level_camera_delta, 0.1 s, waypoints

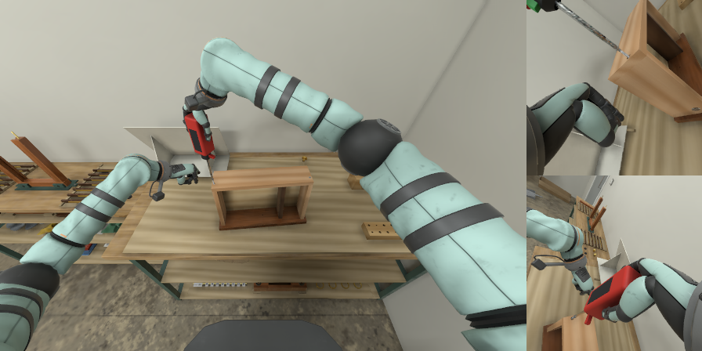R -167 247 419, -8 100 -3, -77 -4 64, 36, tips 4 15 103, 18 62 105, 5 64 106. L -244 465 466, 9 95 29, -74 26 -62, 0, tips 18 -37 68, 15 -40 105, 5 -37 63. Base. Head 0 42. Camera 684, 0 68 73, 100 0 0

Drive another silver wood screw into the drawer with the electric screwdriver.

R500500500500500500485t505523495i499487497m499488497 L500500500500500501500t501500500i500501500m500500500 B500500500 E501500
